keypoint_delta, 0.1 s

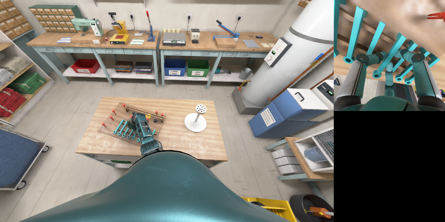R -243 847 401, 0 100 1, 94 0 -33, 22, tips 0 -14 151, 19 11 152, -19 11 152. Base. Head 3 55. Camera 1697, 0 82 58, 100 0 0

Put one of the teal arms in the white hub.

R515467511512501491487500508t500505498i497498499m503498499 B500500500 E501500
